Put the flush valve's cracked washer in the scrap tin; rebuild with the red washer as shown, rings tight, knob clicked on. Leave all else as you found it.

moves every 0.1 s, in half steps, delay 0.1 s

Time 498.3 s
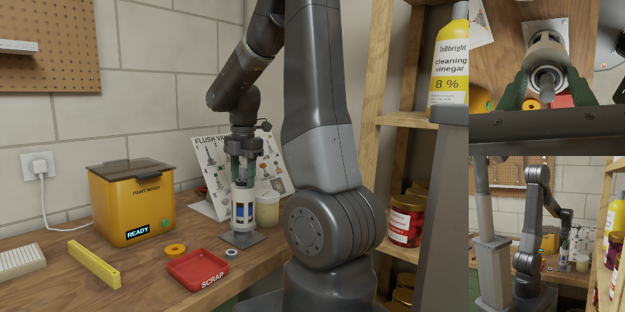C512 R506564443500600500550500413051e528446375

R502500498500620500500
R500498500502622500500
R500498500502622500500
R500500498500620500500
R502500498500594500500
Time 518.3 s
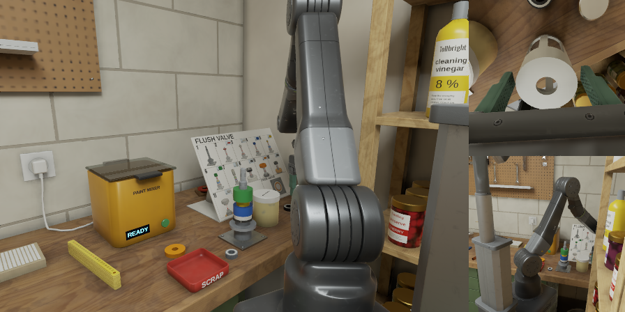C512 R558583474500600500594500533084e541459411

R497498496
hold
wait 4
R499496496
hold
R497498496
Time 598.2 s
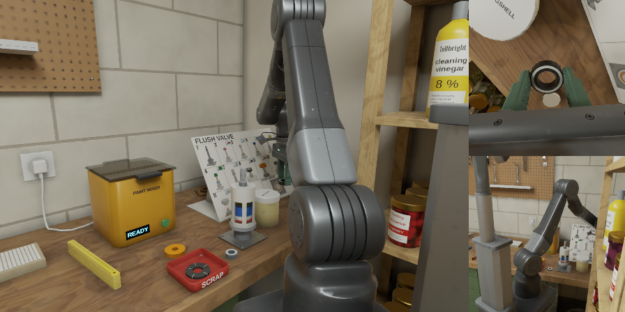C512 R540572485500600501456500590040e532457408

R434426418500420500500
R432434414500416500500
R429440411498414500500
R425446409498412500500
R425452407498412500500
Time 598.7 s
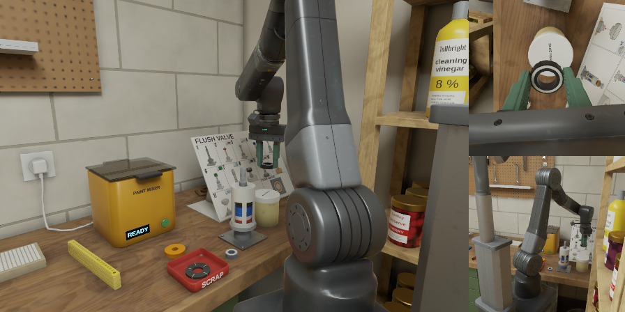C512 R524556465500600501409500542040e530448386

R430462413498416500500
R439474422498424502500
R456492445498446502500
R476506471498470500500
R490510489498488500500
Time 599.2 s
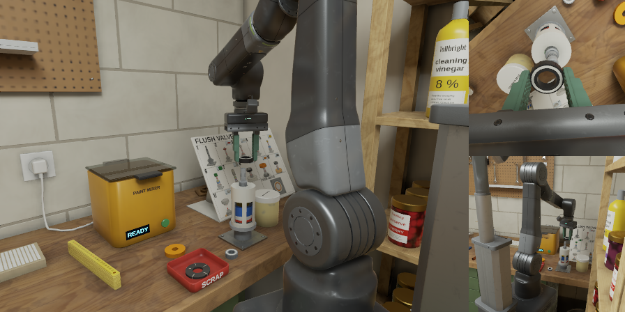C512 R507548443500600500404500472040e532444367

hold
hold
hold
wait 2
R500500502
hold
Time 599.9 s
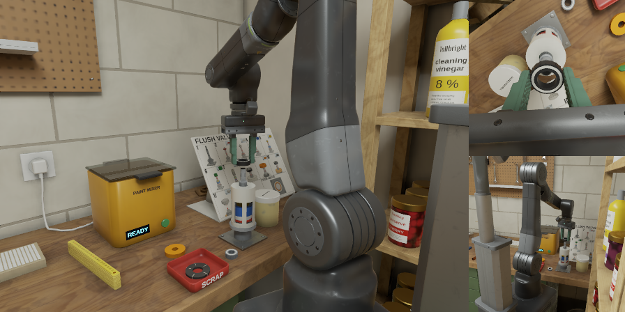C512 R506549443500600500405500469040e532444367

hold
hold
R502516498
R502534498
R500544498
R500544498
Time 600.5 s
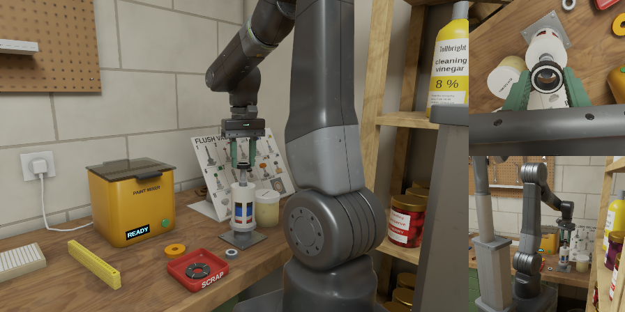C512 R506552443500600499405500469040e531444369

R502534498
R502524498
R500516498
R500512498
R502512498
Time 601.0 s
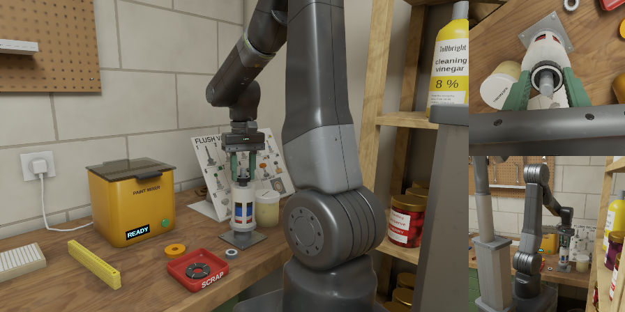C512 R506561443500600499405500469040e529445374

R502514498
R500510500
hold
hold
R500504500502550500500
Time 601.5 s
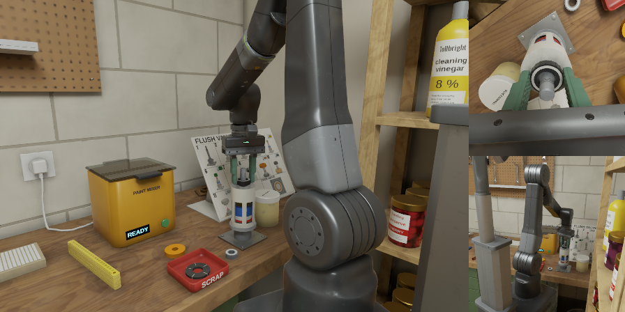C512 R506563443500600500405500469040e528445375

R500504500502600500500
R500504500500620500500
R500504500500622500500
R500504500500622500500
R500504500500622500500
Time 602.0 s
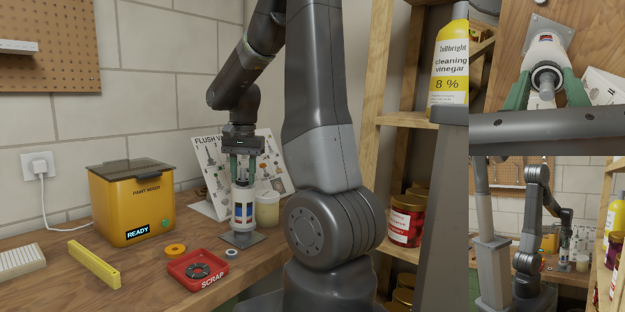C512 R506563443500600500417500556040e528445374

R502504498500624500500
R502504498500624500500
R502504498500622500500
R502504498500622500500
R502504498500624500500
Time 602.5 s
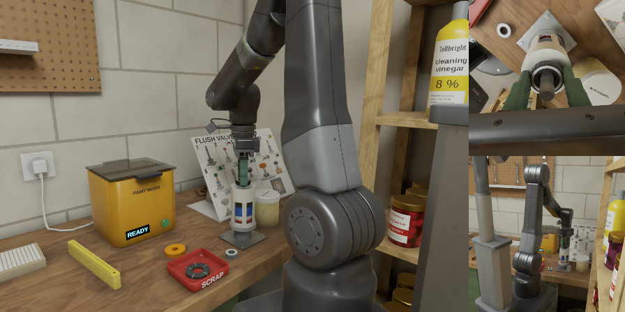C512 R506563443500600500503500600040e528445375

R502504498500624500500
R501504496500624500500
R501504496500622500500
R501504496500622500500
R501504496500624500490
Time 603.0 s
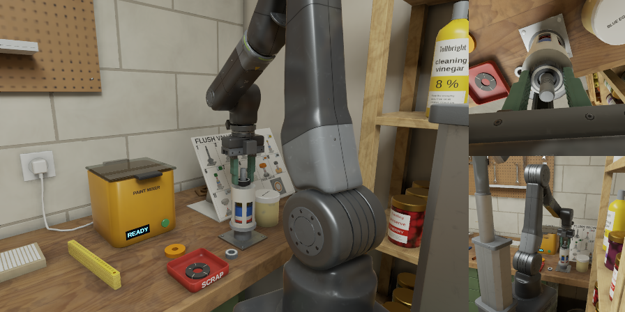C512 R506563443500600500591500541040e528445375

R501504496500624500500
R499504496498622500500
R499504496498622500500
R499504496500624500500
R499504496500624500500
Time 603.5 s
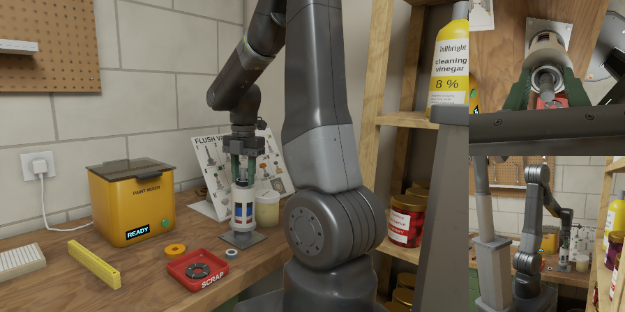C512 R506563443500600500569500427040e528446375

R497504496500622500500
R497504496500622500500
R497504496500624500500
R497504496500624500500
R498502498500614502500
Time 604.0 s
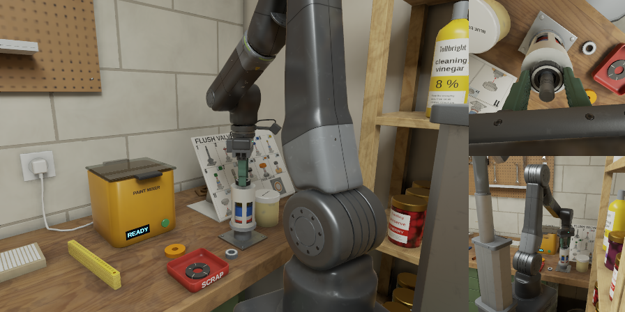C512 R507563443500600500464500407040e528446375

R498502498500572502500
R498502498500528500500
hold
hold
R500500498
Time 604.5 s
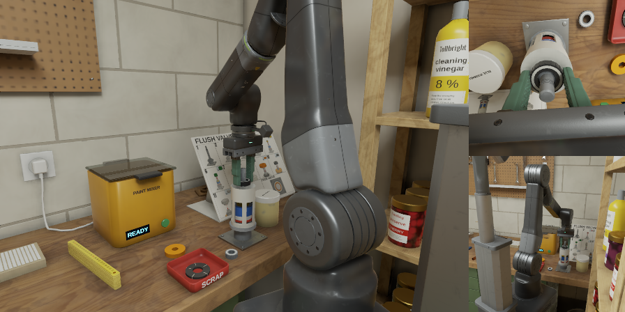C512 R506563443500600500428500430040e528446375

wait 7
R500500498500500500511
hold
hold
hold
hold
hold
hold
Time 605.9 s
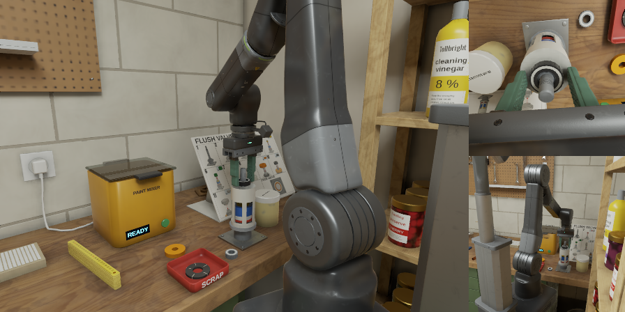C512 R506563443500600500428500430051e528445375

R500500500500470500500
R500500500500422500500
R500502500500390500500
R500500500500380500500
R500500498500378500500
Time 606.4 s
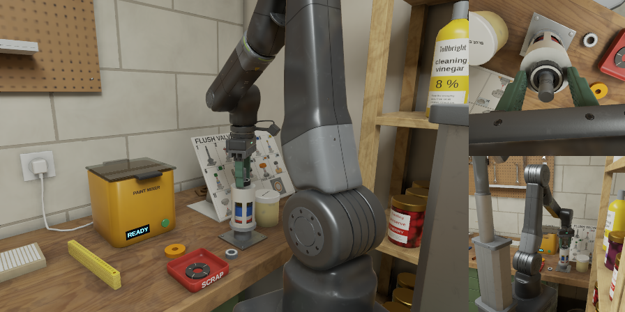C512 R506563443500600500490500400051e528446375

R500498498498378500500
R500500500498378500500
R500500500500378500500
R502500498500378500500
R502498498500380500500
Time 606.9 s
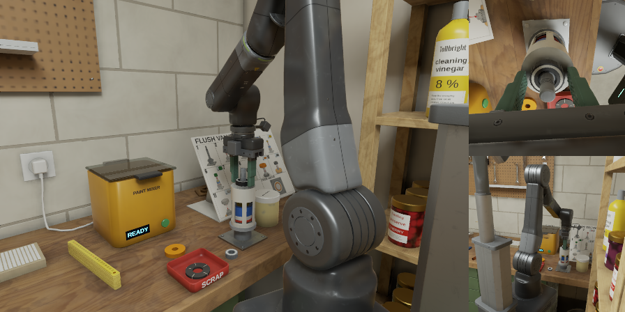C512 R506563443500600500586500449051e528446375

R500498500500380500500
R500498500500378500500
R500500500500378500500
R502500500500380500500
R502500498500380500500
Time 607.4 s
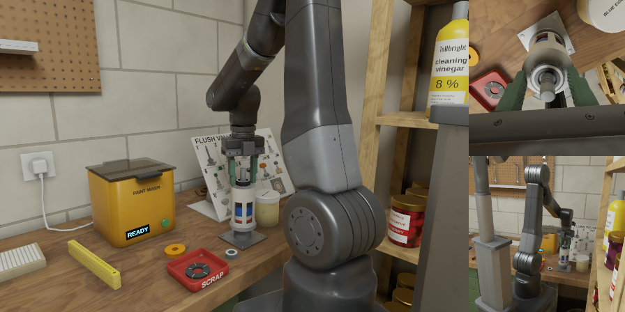C512 R506563443500600500589500545051e528446375

R500498498500378500500
R500498498500378500500
R500498500500378500500
R500500500500378500500
R500500500500380500500
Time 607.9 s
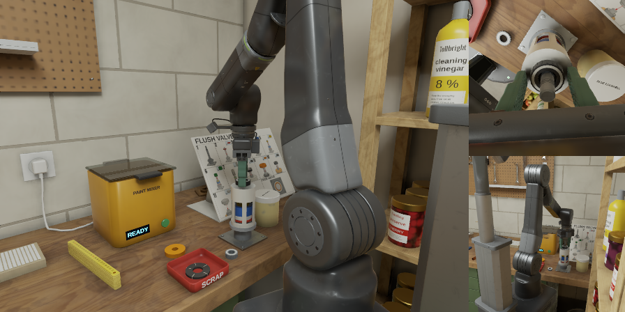C512 R506563443500600500487500599051e528446375

R502500498500380500500
R502498498500378500500
R500498500500378500500
R500500500502378500500
R500500500502380500500
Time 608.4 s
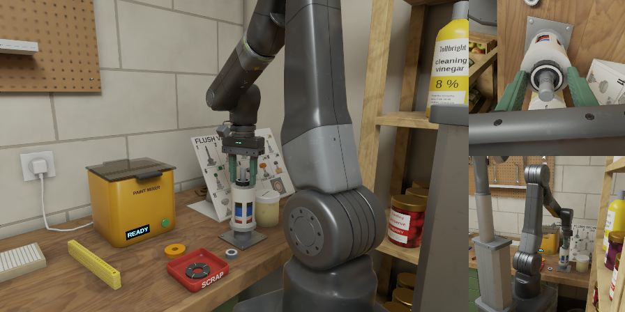C512 R506563443500600500405500531051e528446375

R502498498500380500500
R500498498500410500500
R500500500500458500500
hold
hold
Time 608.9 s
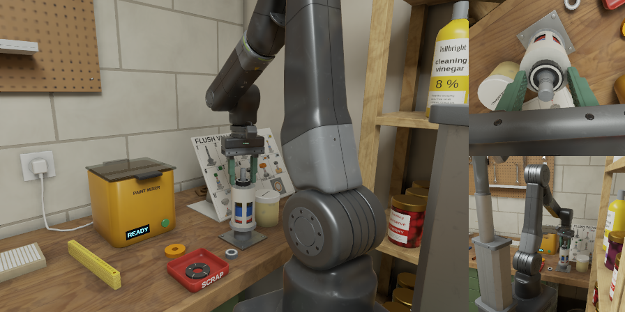C512 R506563443500600500405500469051e528446375

R502498498500500500481
hold
hold
hold
hold
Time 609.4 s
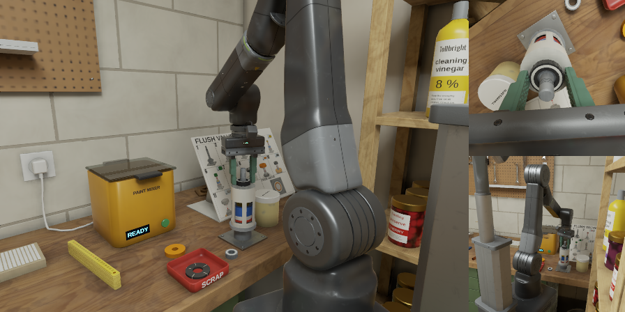C512 R506563443500600500405500469041e528446375

hold
hold
R500500500500532500500
R500500500500580500500
R500500500500610500500
R500500500500620500500
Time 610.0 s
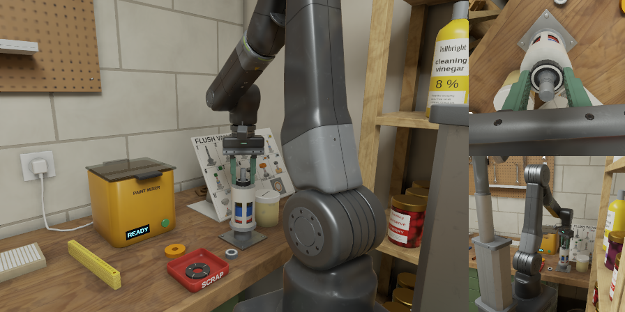C512 R506563443500600500400500506040e528446375

R500500500500622500500
R500500498500622500500
R500500498500622500500
R500500498500622500500
R500500498500620500500
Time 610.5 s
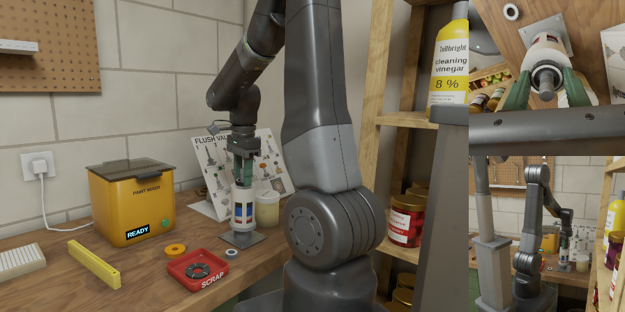C512 R506563443500600500473500596040e528446375

R500500498500620500500
R500500498500622500500
R500500498500622500500
R500500498500622500500
R500500498500622500500
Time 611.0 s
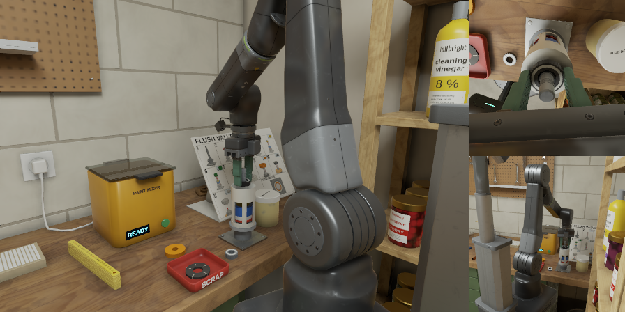C512 R506563443500600500567500574040e528446375

R500500498500622498500
R500500498500620498500
R500500498500620500500
R500500498500622500500
R500500498500622500500
